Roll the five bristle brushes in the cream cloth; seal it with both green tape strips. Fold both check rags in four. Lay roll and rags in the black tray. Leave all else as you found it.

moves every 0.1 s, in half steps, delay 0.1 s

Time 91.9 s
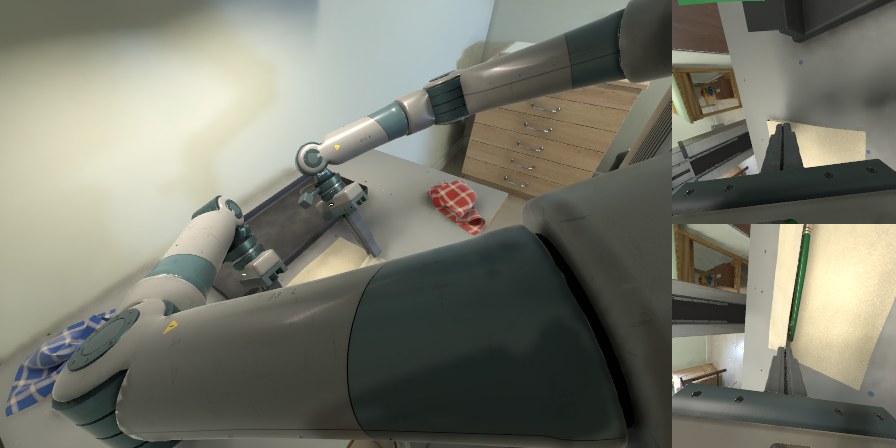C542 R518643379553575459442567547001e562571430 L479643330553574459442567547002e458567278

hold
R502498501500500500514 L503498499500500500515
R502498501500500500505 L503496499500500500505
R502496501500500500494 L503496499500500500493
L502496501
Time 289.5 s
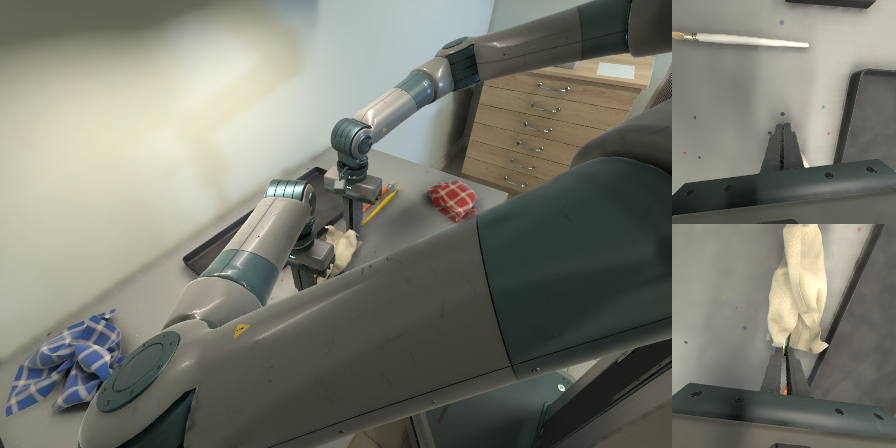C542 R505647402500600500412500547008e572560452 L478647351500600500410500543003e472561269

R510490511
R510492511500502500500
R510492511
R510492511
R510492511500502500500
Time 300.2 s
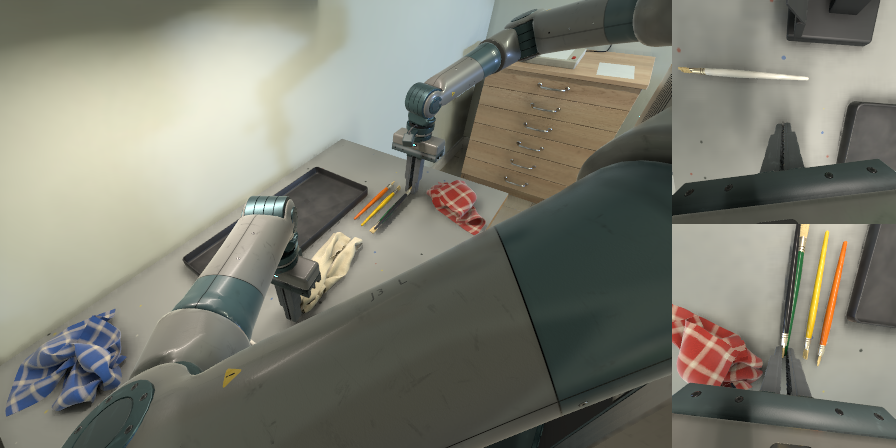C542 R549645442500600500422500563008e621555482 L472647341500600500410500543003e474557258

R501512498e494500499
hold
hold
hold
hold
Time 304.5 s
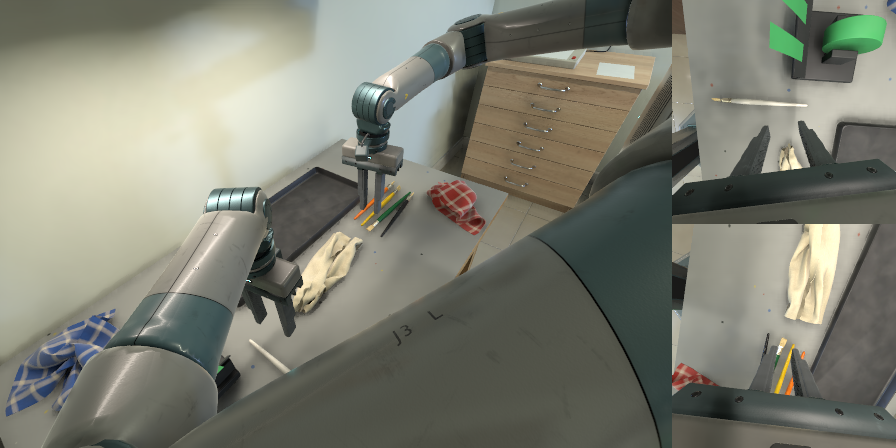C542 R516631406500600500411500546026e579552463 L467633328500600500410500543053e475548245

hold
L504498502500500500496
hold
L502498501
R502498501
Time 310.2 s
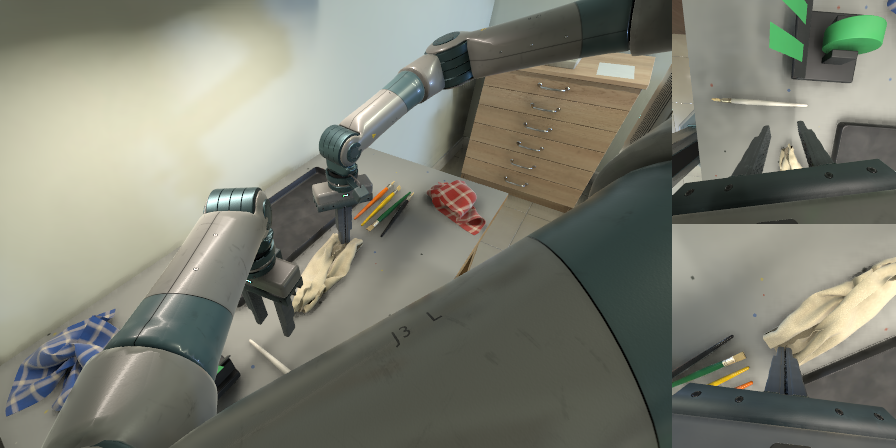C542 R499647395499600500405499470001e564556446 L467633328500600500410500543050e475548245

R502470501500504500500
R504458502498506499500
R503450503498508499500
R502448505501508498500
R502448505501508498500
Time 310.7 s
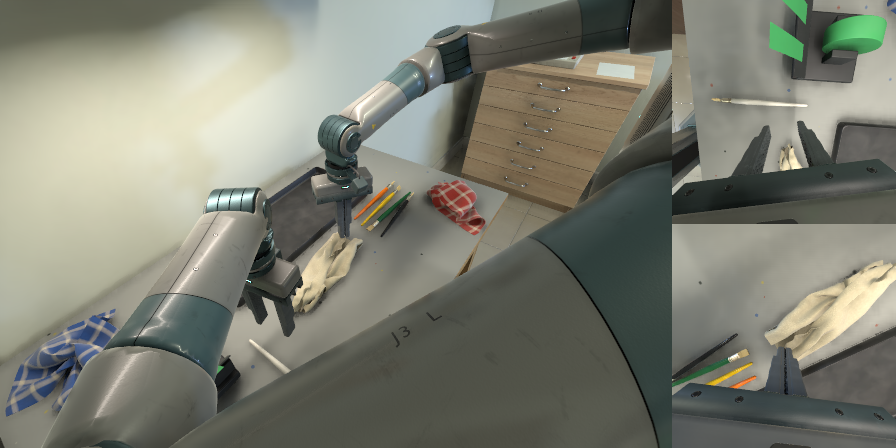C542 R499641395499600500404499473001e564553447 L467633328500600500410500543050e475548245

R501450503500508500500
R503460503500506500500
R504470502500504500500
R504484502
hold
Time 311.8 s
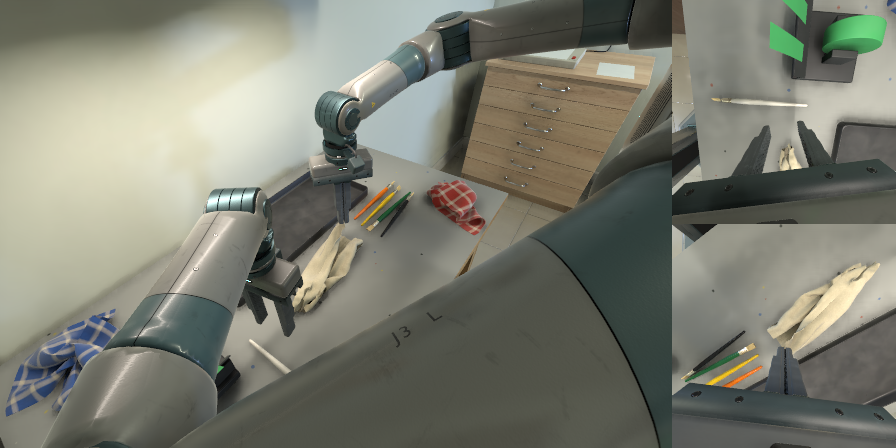C542 R499630396500600500402500478001e564547449 L467633328500600500410500543050e475548245

R502442481505500513500 L511480496517500492494
R502428475506500516500 L513476495521500492500
R503424473505500519500 L515474496522500490500
R502420470502500520500 L515474496524500491500
R502422470499500523500 L514474497524500489497
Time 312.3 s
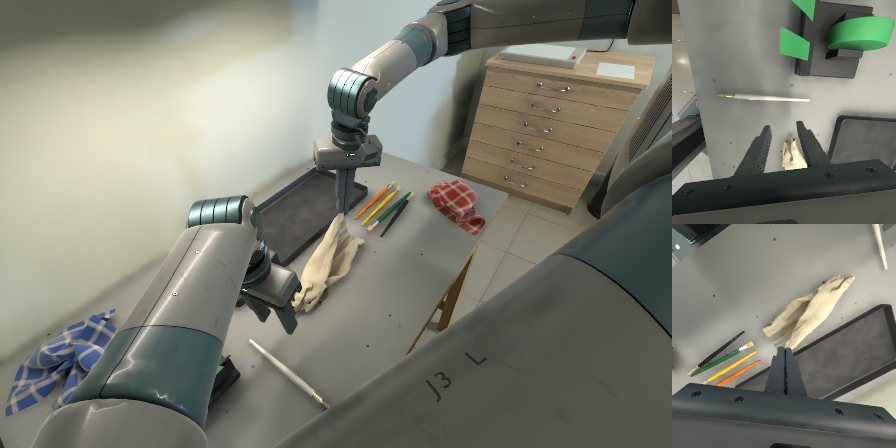C542 R498617391488599504403489478001e563541451 L469629327506599514410499543047e479544237

R501422468493498525500 L516476498526500490507
R500422465491498527500 L518476499527500488500
R501422463487496529500 L518476499527500488500
R500420461486496533500 L520476498527500488500
R500422461483496534500 L520478500527500488500
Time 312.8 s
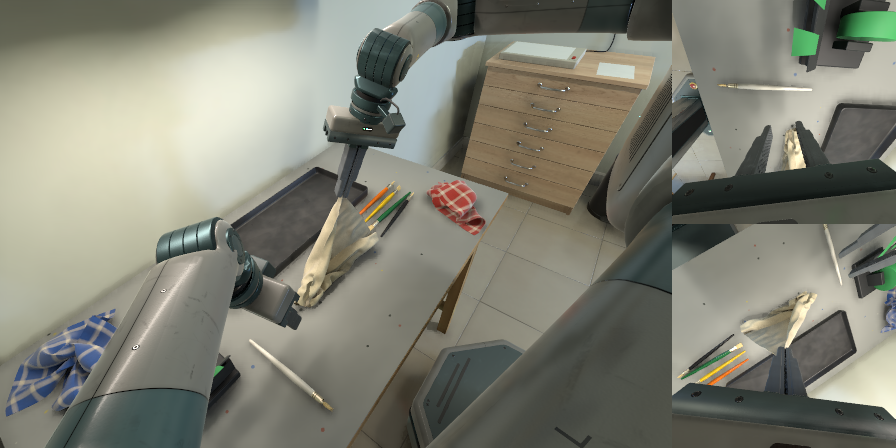C542 R498600384469595498408469478001e566534455 L472624326514593533410498543044e484540226

R500420461481496533500 L520478500529500489503
R500422461480496531500 L519478502530500487500
R500420461483494530500 L519478502530500487494
R499420462484496526500 L519480502530498487500
R501420463487496520500 L519482502527498488500
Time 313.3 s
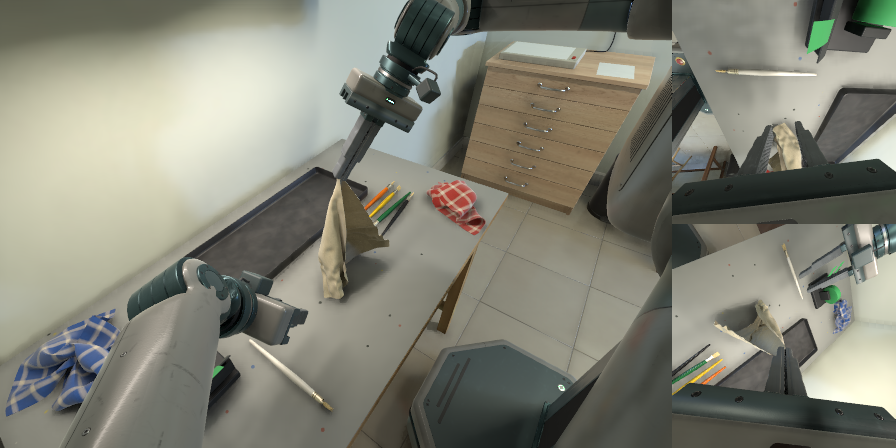C542 R498583375448584485418446480001e571533461 L476620327522583552410497543041e490535218

R500420465490498518500 L521482502527498488500
R501420468492498514500 L520484504527500488500
R502422470493498510500 L520486504527500488500
R502426475495498507500 L517486505526500490500
R502442479 L515488504521498492500
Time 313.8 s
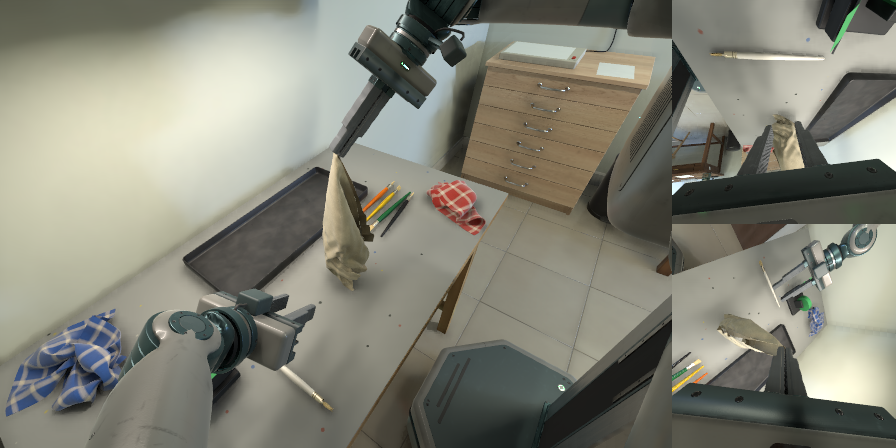C542 R497566368439576478425436483001e570529461 L479617327528568567409497541041e494533213

R502458486 L512492503513498495500
R503478493 L508496501508500497500
R503488499499500502500 L504496502
hold
hold
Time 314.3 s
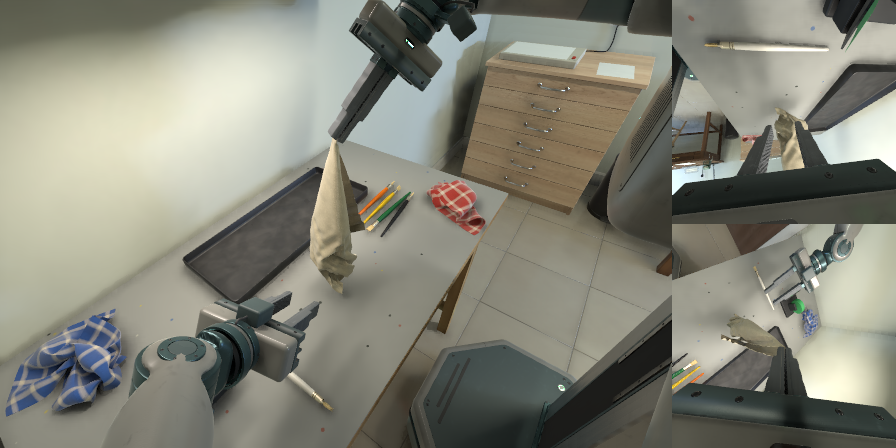C542 R497559366439576477426435484001e568524459 L481616328530561573409496541041e495533212

hold
hold
hold
hold
L504498500
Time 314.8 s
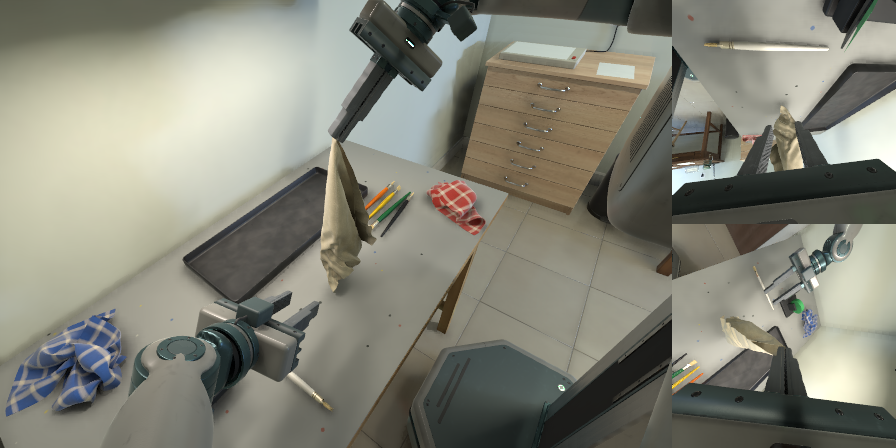C542 R497559366439575477426435484001e568524459 L481616328530561573409497541041e495533212

hold
hold
L504498500
hold
hold
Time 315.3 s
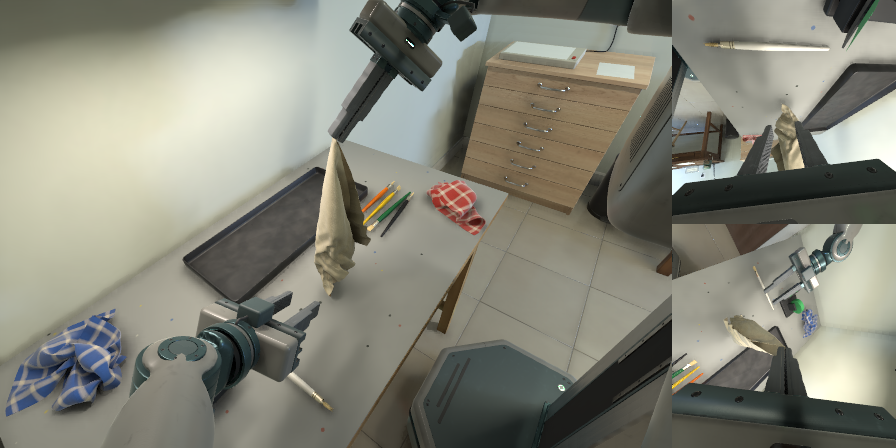C542 R497559366439575477426435484001e568524459 L481616328530561573409497541041e495533212

hold
hold
hold
hold
hold
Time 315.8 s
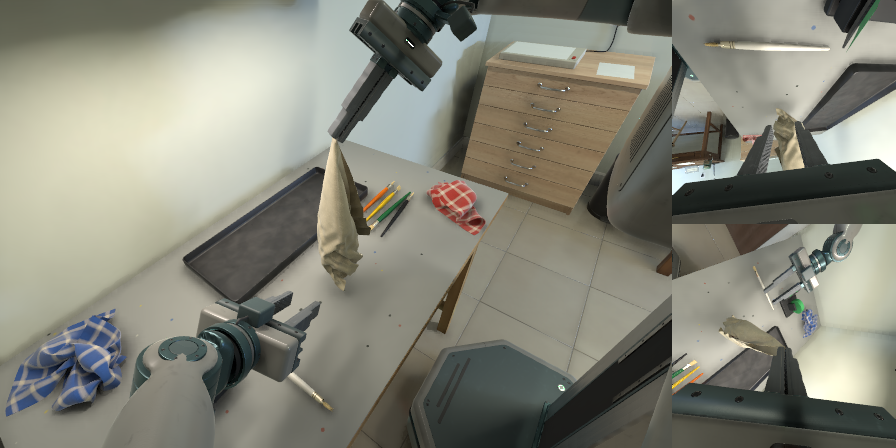C542 R497559366439575477426435484001e568524459 L481616328530561573409497541041e495533212

hold
hold
hold
hold
hold
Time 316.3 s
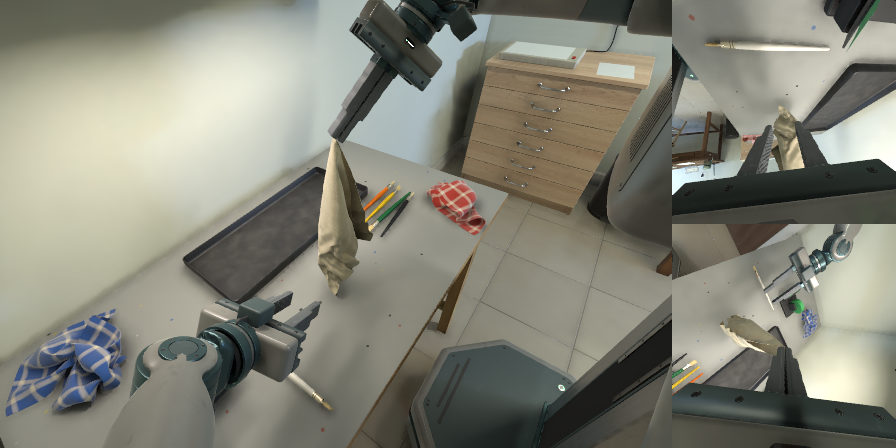C542 R497559366439575477426435484001e568524459 L481616328530561573409497541041e495533212

hold
hold
hold
hold
hold
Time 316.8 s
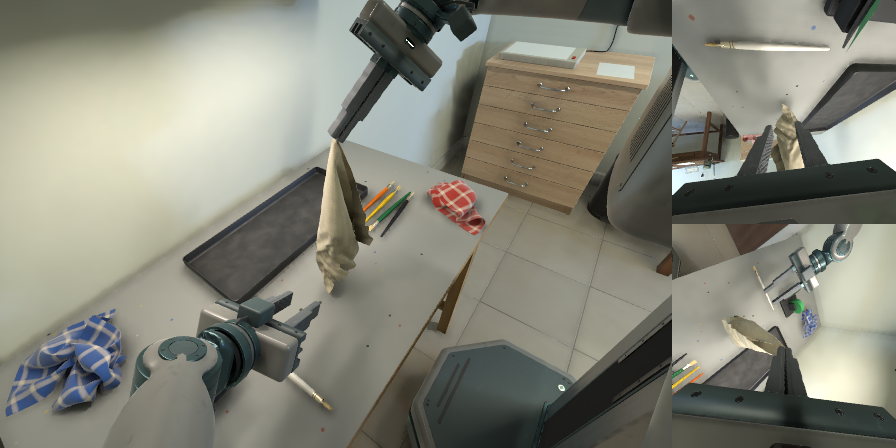C542 R497559366439575477426435484001e568524459 L481616328530561573409497541041e495533212

hold
hold
hold
hold
hold
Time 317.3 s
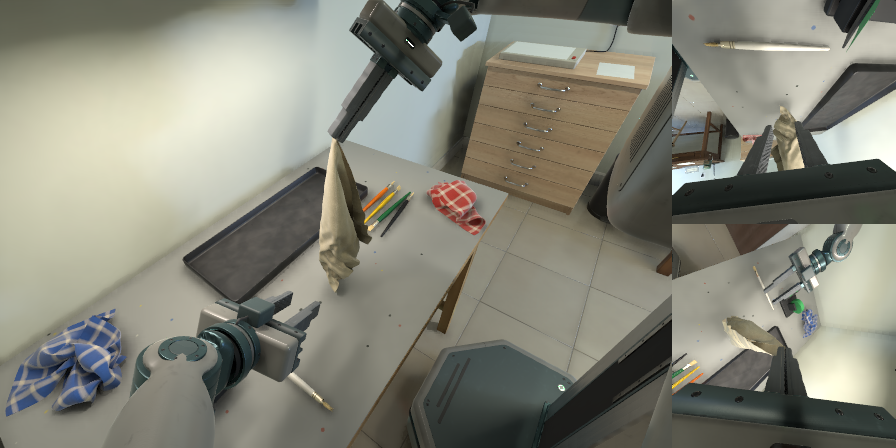C542 R497559366439575477426435484001e568524459 L481616328530561573409497541041e495533212

hold
hold
hold
hold
hold
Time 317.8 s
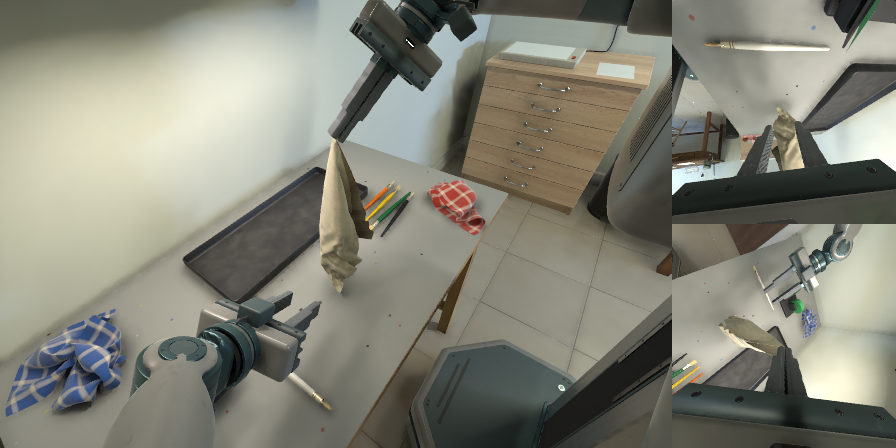C542 R497559366439575477426435484001e568524459 L481616328530561573409497541041e495533212

hold
hold
hold
hold
hold
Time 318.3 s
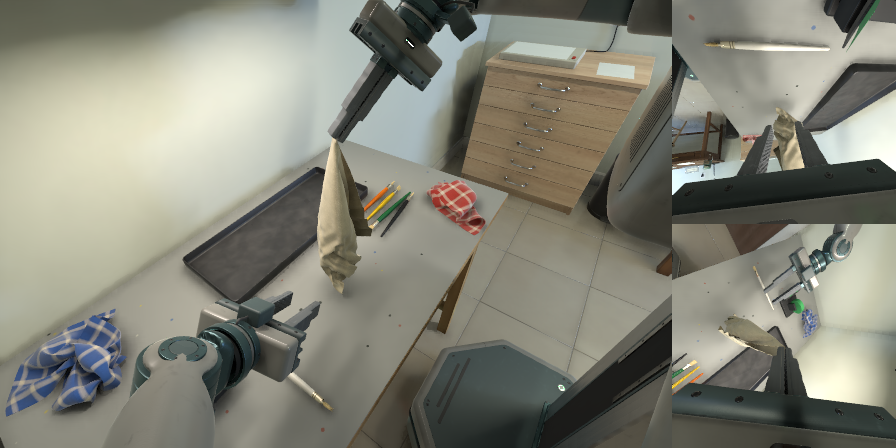C542 R497559366439575477426435484001e568524459 L481616328530561573409497541041e495533212

hold
hold
hold
hold
hold
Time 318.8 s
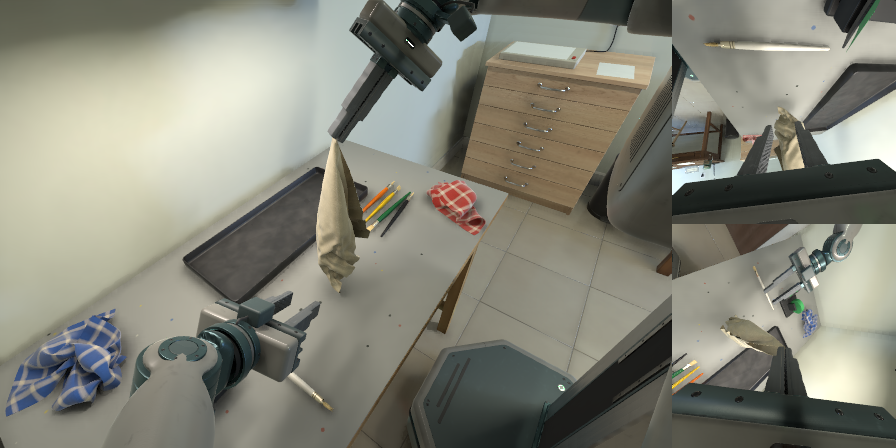C542 R497559366439575477426435484001e568524459 L481616328530561573409497541041e495533212

hold
hold
hold
hold
hold
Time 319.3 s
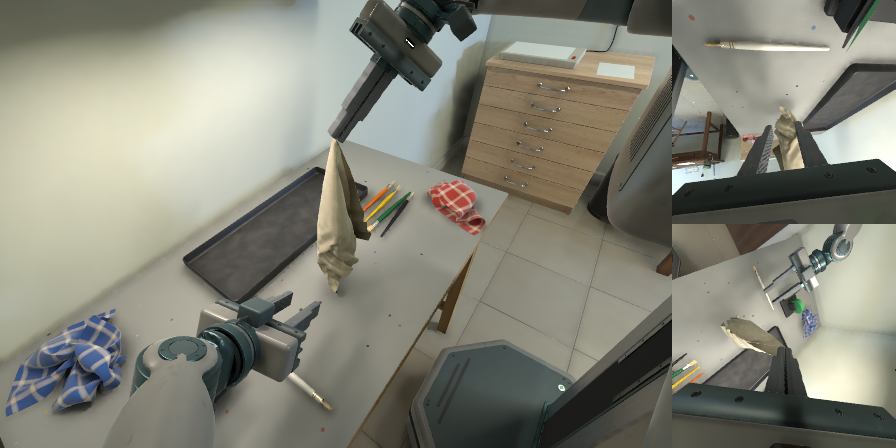C542 R497559366439575477426435484001e568524459 L481616328530561573409497541041e495533212

hold
hold
hold
hold
hold
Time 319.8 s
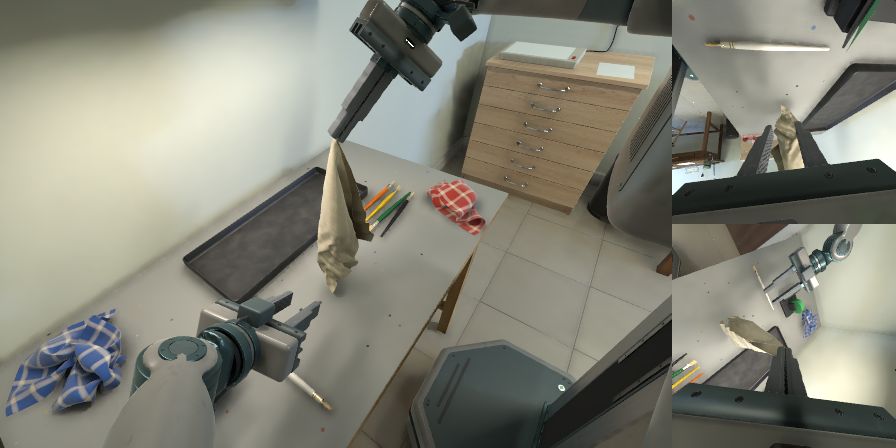C542 R497559366439575477426435484001e568524459 L481616328530561573409497541041e495533212

hold
hold
hold
hold
hold
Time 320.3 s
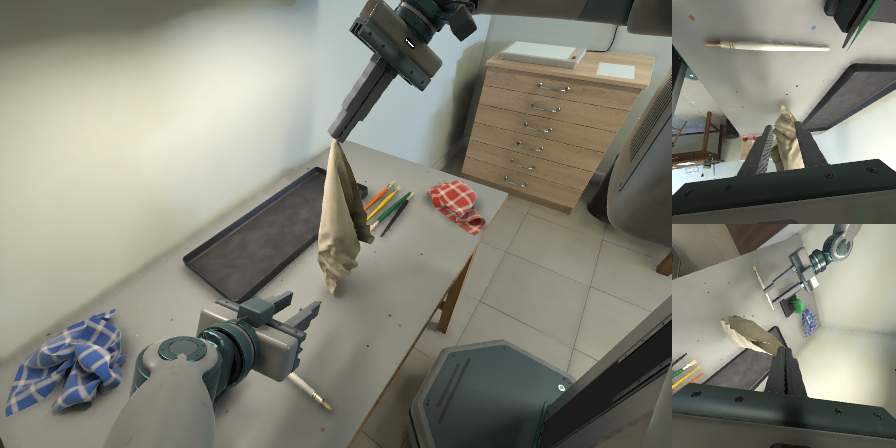C542 R497559366439575477426435484001e568524459 L481616328530561573409497541041e495533212

hold
hold
hold
hold
hold
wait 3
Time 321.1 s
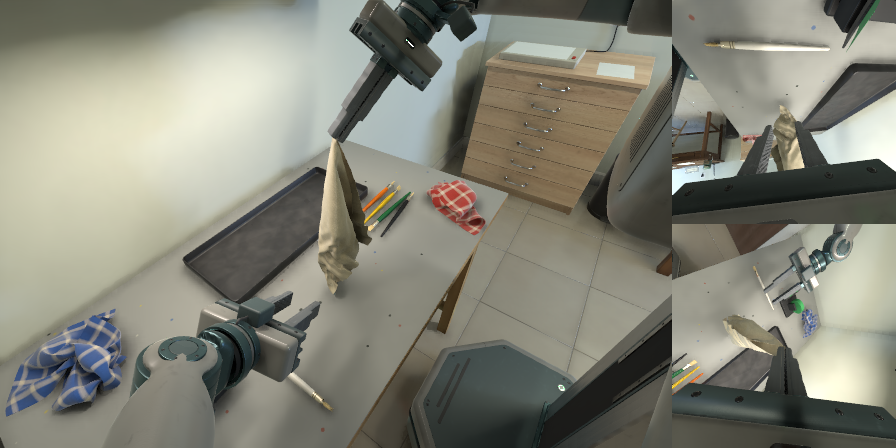C542 R497559366439575477426435484001e568524459 L481616328530561573409497541041e495533212

hold
hold
hold
hold
hold
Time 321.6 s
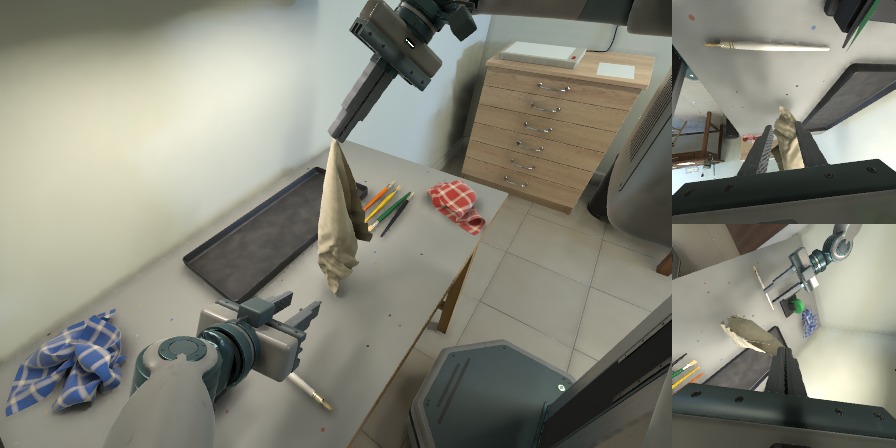C542 R497559366439575477426435484001e568524459 L481616328530561573409497541041e495533212

hold
hold
hold
hold
hold
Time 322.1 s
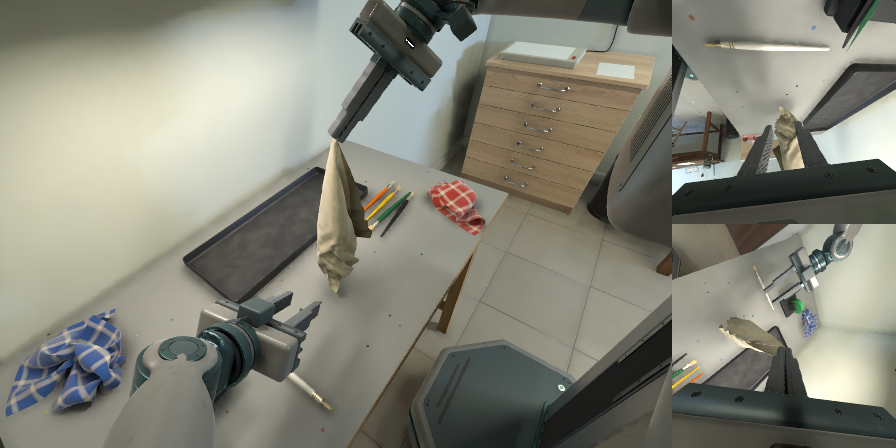C542 R497559366439575477426435484001e568524459 L481616328530561573409497541041e495533212

hold
hold
hold
hold
hold
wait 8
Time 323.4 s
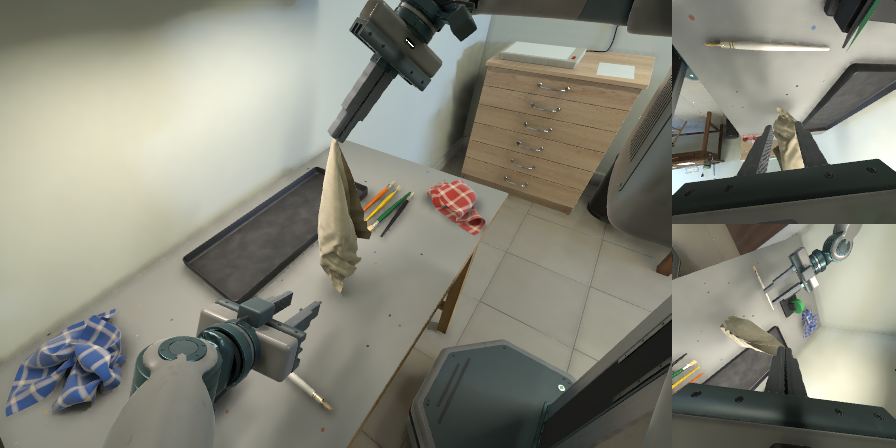C542 R497559366439575477426435484001e568524459 L481616328530561573409497541041e495533212

hold
hold
hold
hold
hold
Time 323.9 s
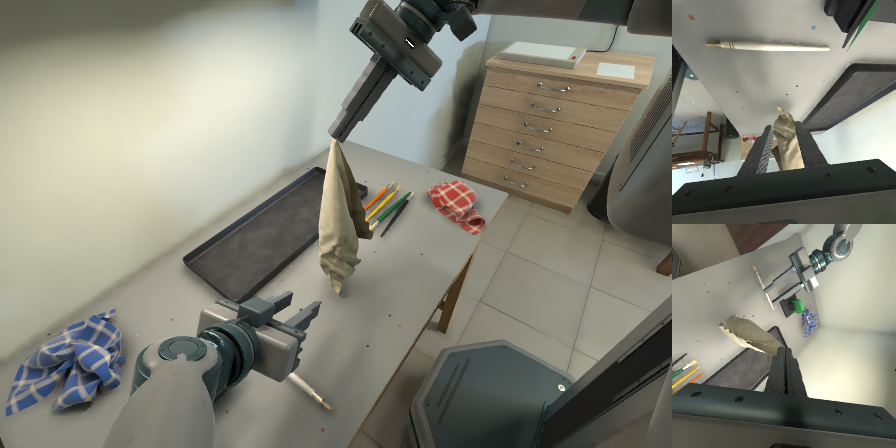C542 R497559366439575477426435484001e568524459 L481616328530561573409497541041e495533212

hold
hold
hold
hold
hold
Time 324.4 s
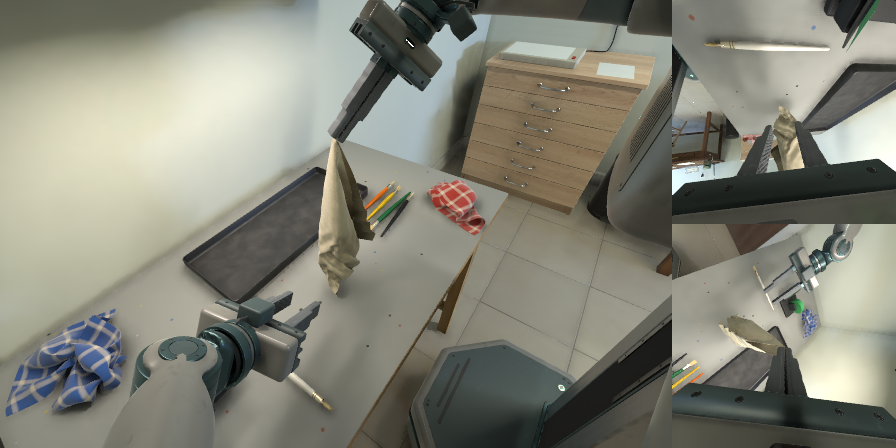C542 R497559366439575477426435484001e568524459 L481616328530561573409497541041e495533212

hold
hold
hold
hold
hold
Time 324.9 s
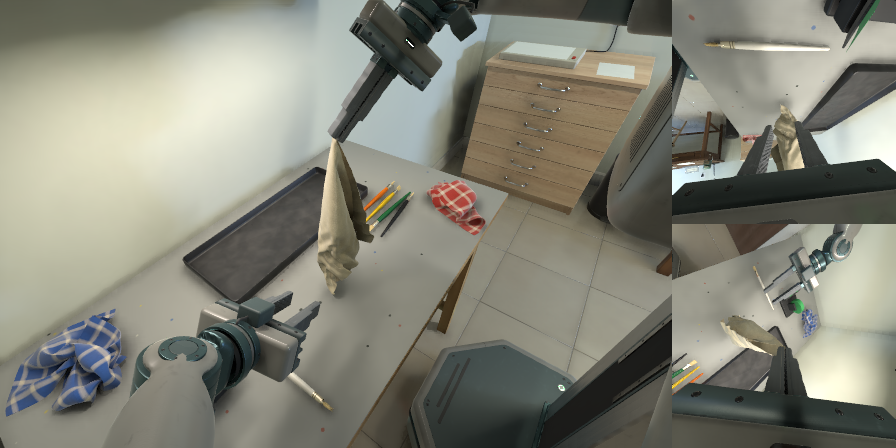C542 R497559366439575477426435484001e568524459 L481616328530561573409497541041e495533212

hold
hold
hold
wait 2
R502498501500502500500e497494497 L505496504500498500503
R501498503500506500500e495494496 L508492508
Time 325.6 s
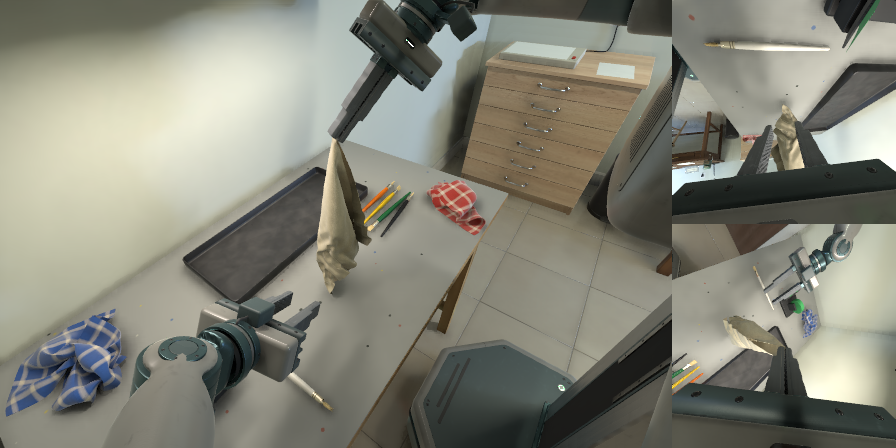C542 R497559366439575477426435484001e568524459 L481616328530561573409497541041e495533212

R498498504500510500500e493492495 L514488513501494498497
R496498505499514502500 L518484519501492498495
R494498508501516503500 L521482522501492498500
R494500508502518501500 L524480526501492498500
R493498510502520501500 L524478526501492498500
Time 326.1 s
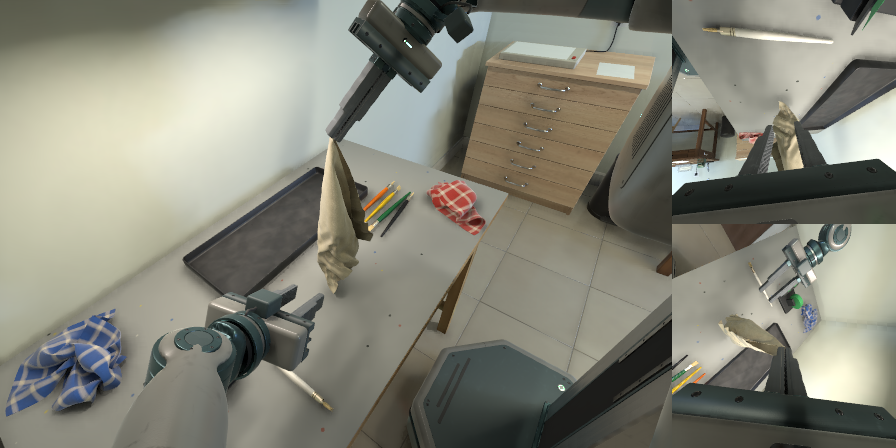C542 R496559366437575482425435489001e567522458 L483614331528560575407497537039e495532212

R492498508500520500500 L524478526501490498500
R492496508500520500500 L525478524503490499500
R492498509500518500500 L524478526503490499503
R494498508500518500500 L522478525503490499500
R494498508499520502500 L521478527501490498500
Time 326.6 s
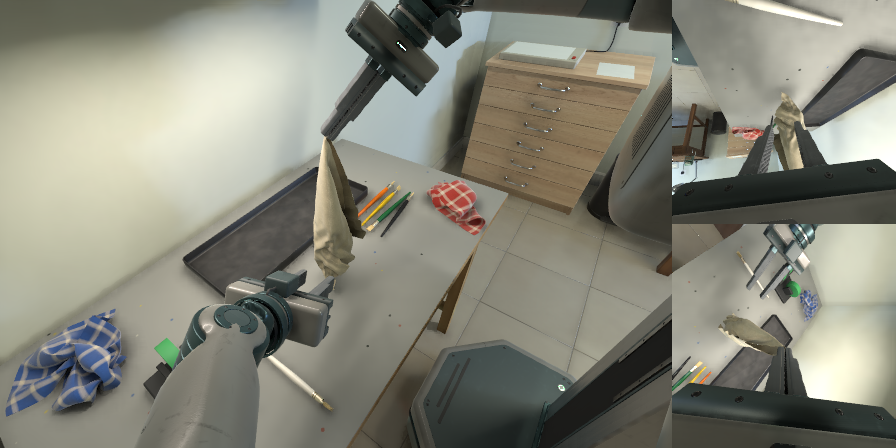C542 R494559368435576491424435500001e563521454 L488609336523559577405498530039e495531212

R494496508499520502500 L524478526502492496494
R492496509500520500500 L524480526502492496493
R492498509500518500500 L524480526502492496500
R492498509500518500500 L524480526501490498500
R494498508502518501500 L524480526501490498500
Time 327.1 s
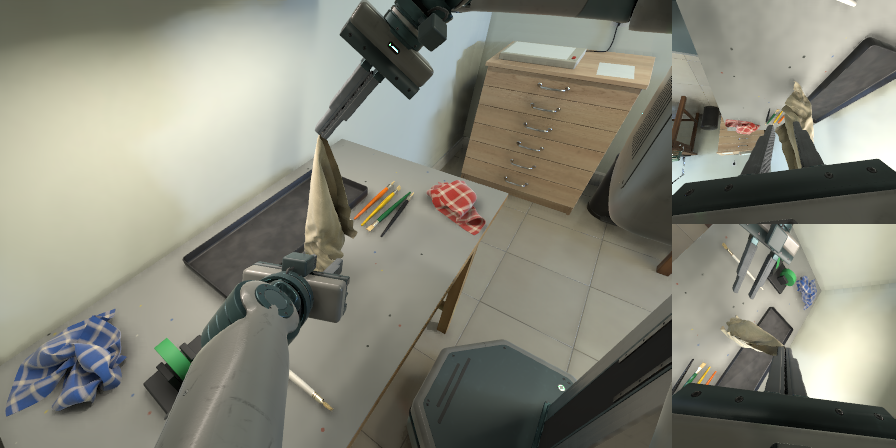C542 R491559370434576501425435511001e560520450 L492605341519558579403500524035e495532212

R495498507502518501500 L523480523503492499500
R498498506502514501500 L518484519503494499500
R498498506500510500500 L514488513
L509492508500496500500
hold
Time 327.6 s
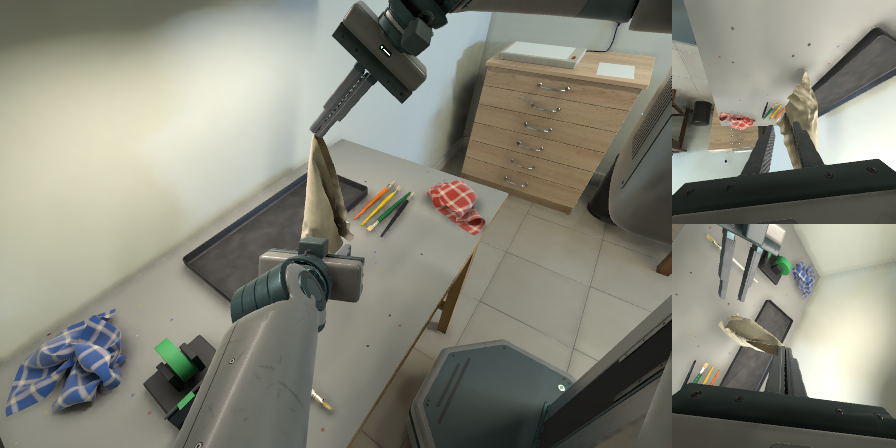C542 R490559372435575509427435519001e557520447 L496602346516557581402501518035e494532213

hold
hold
hold
hold
hold
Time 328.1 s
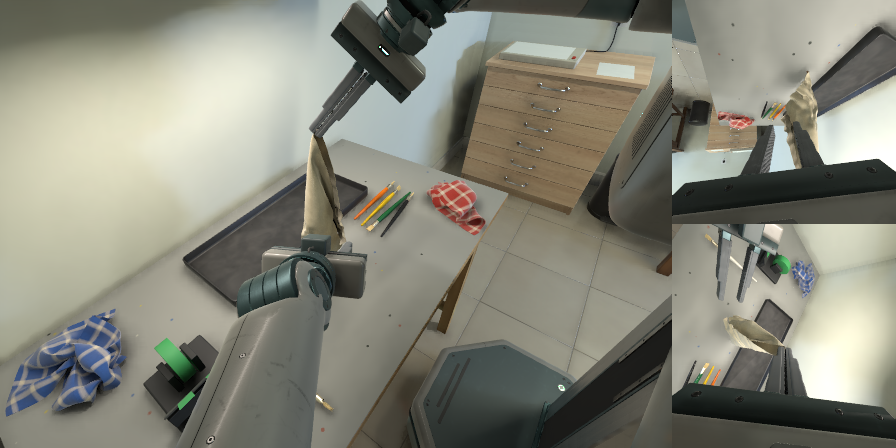C542 R489559372435576509427435520001e557520446 L496602346515557581401501517035e494532213

hold
hold
hold
hold
hold
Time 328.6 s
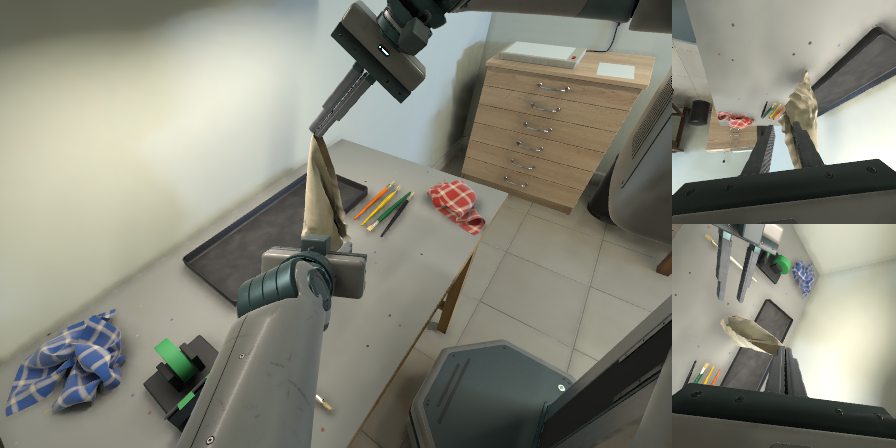C542 R489559372435576509427435520001e557520446 L496602346515557581401501517035e494532213

hold
hold
hold
hold
hold
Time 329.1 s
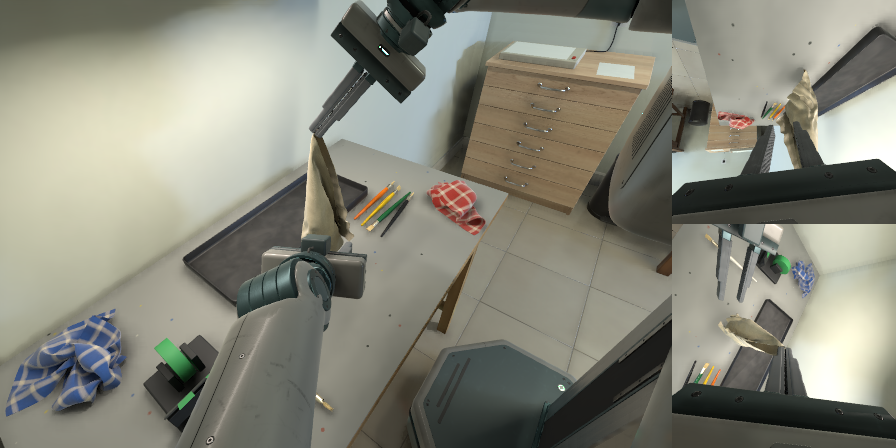C542 R489559372435576509427435520001e557520446 L496602346515557581401501517035e494532213

hold
hold
hold
hold
hold
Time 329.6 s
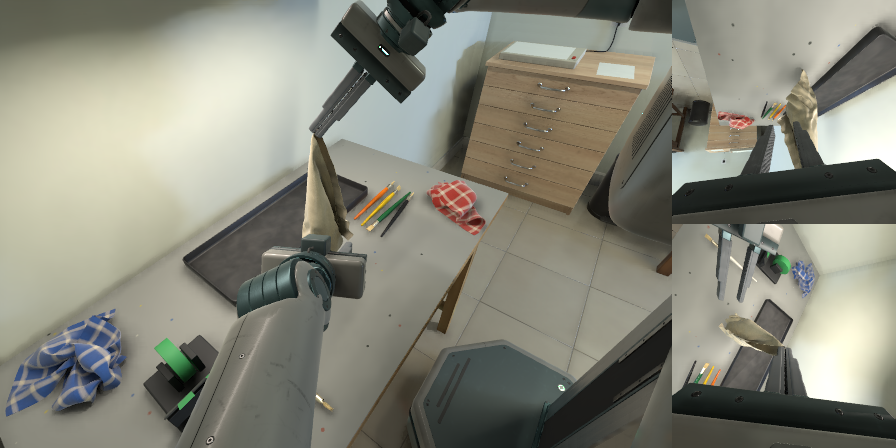C542 R489559372435576509427435520001e557520446 L496602346515557581401501517035e494532213

hold
hold
hold
hold
hold
L507500505500498500503
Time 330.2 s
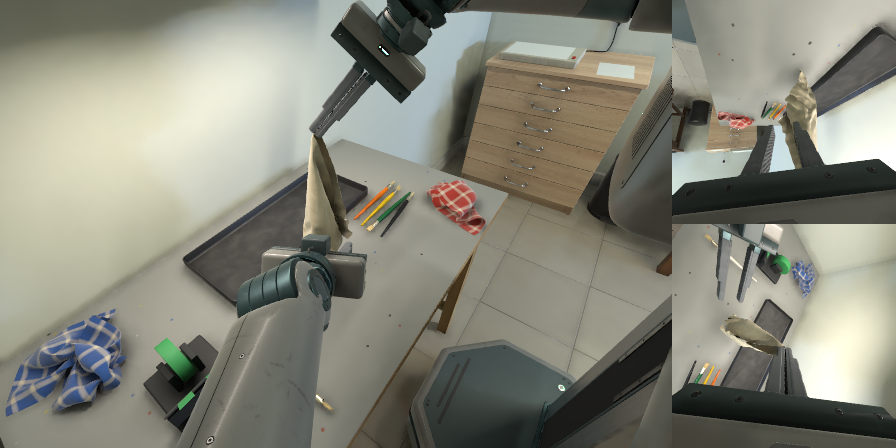C542 R489559372435576509427435520001e557520446 L496602346515557581401501517035e494532213

L509502508500494500497
L515506515500490500500
L520508519499486502500
L523510523499482502500
L525514528499480502500
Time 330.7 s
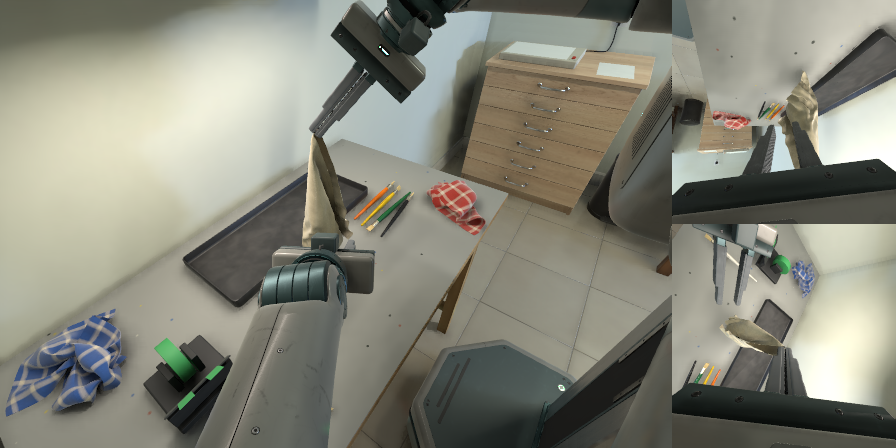C542 R489559372435576509427435520001e557520446 L498603349510557581401501511032e493534214

L523514534499478502496e499574522
L522516540502476501500e502588527
L519520543502476501500
L513522545502482501500
L508526547
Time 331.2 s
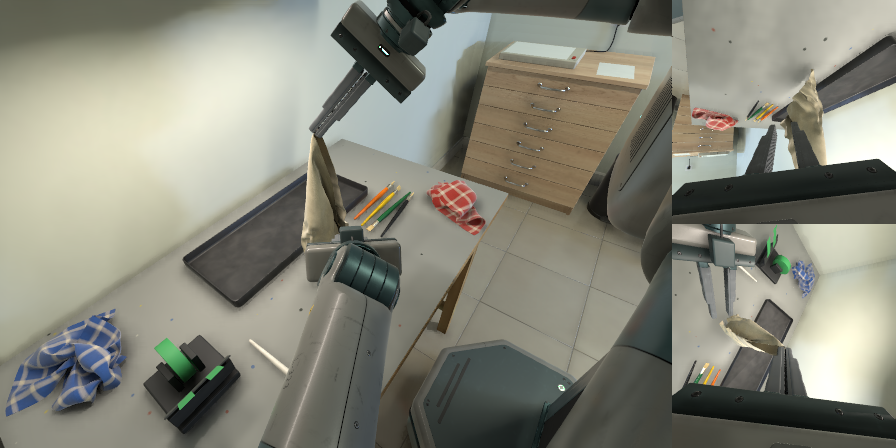C542 R489559372435576509427435520001e557520446 L502607357496557582400500495028e493549219

L502528546
L499528543
L501522533
L501516522
hold
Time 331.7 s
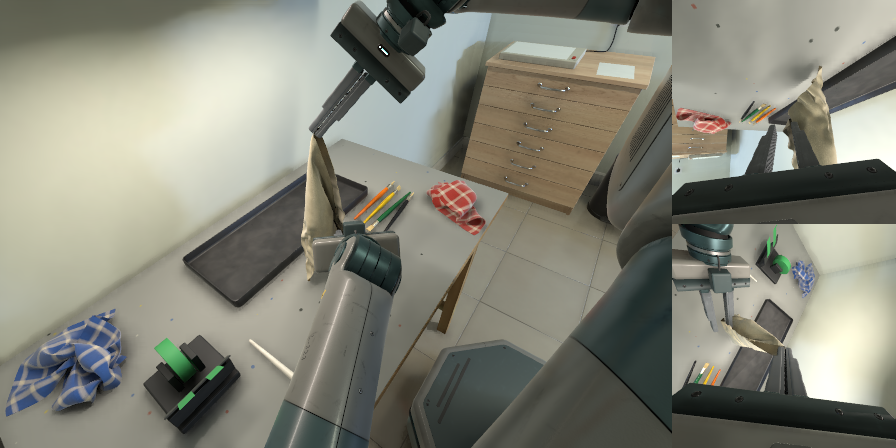C542 R489559372435576509427435520001e557520446 L502613366494557582400500492028e492563227

hold
hold
hold
hold
hold
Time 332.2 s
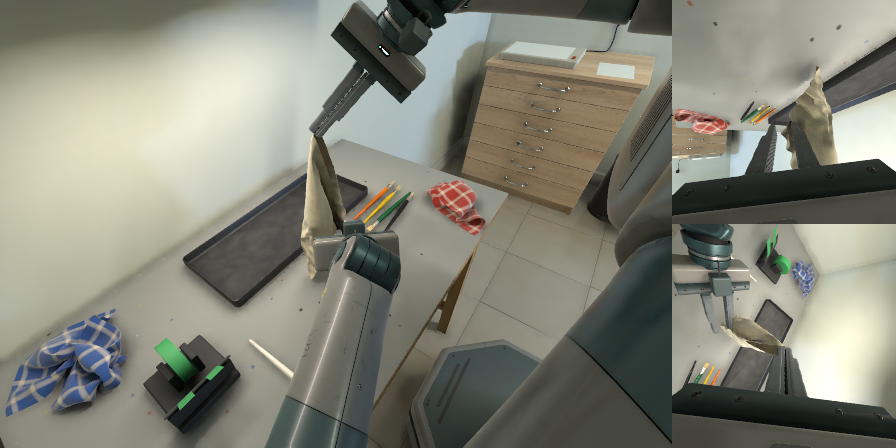C542 R489559372435576509427435520001e557520446 L502614366494557582400500492028e492564229

hold
hold
hold
hold
hold
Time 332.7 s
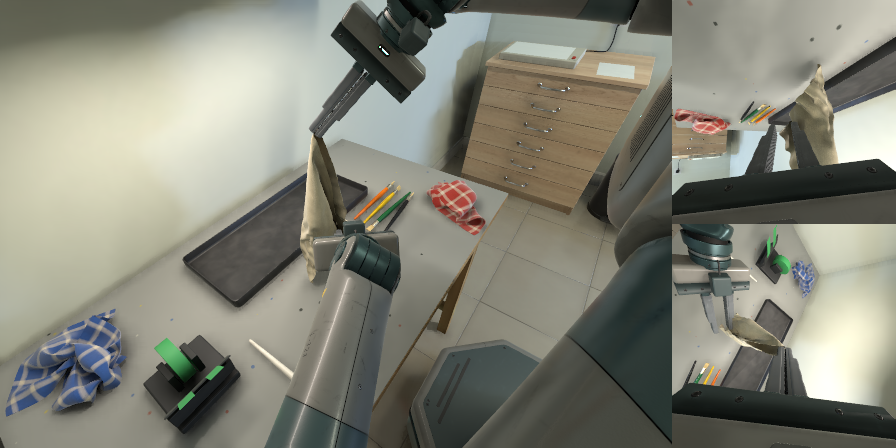C542 R489559372435576509427435520001e557520446 L502614367494557582400500492028e492564229

hold
hold
hold
hold
hold
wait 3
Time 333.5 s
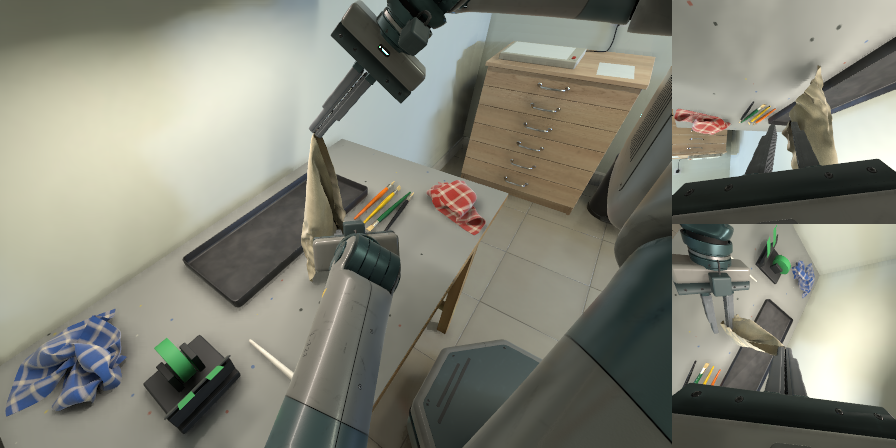C542 R489559372435576509427435520001e557520446 L502614366494557582400500492028e492564229

hold
hold
L502494496500500500486
L501492494500500500472
L500490489
L500490489
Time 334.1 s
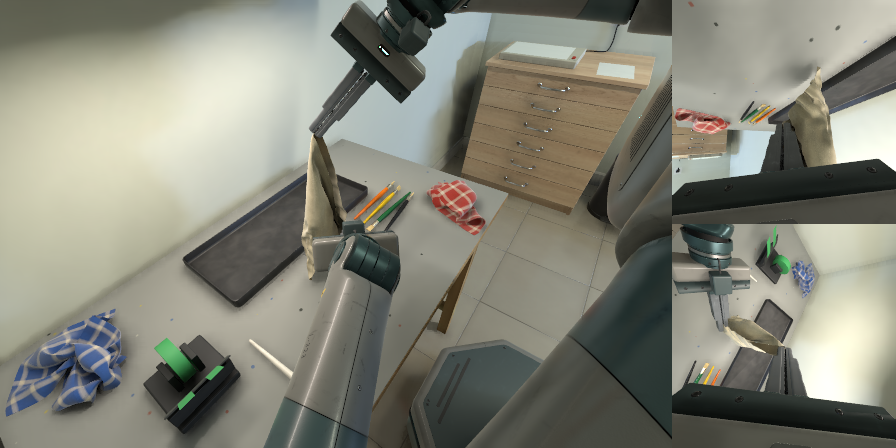C542 R489559372435576509427435520001e557520446 L502613366494557582400500492002e492564228

hold
L502496496
hold
hold
hold
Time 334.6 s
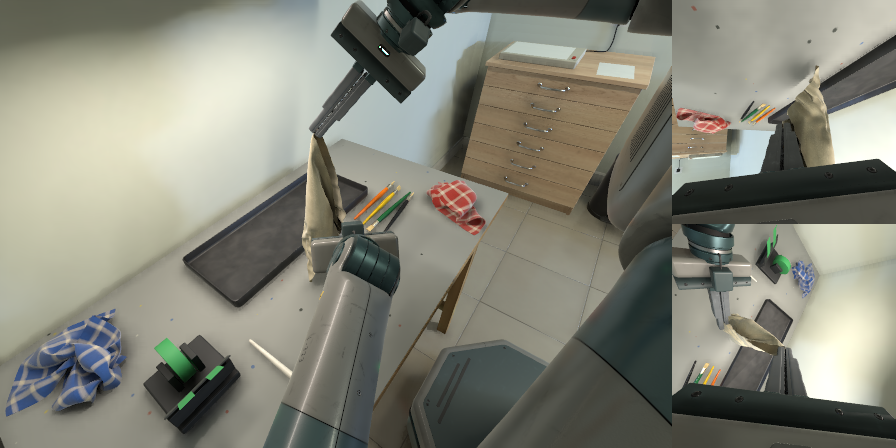C542 R489559372435576509427435520001e557520446 L501612365494557582400500492002e492562227

hold
hold
hold
hold
hold
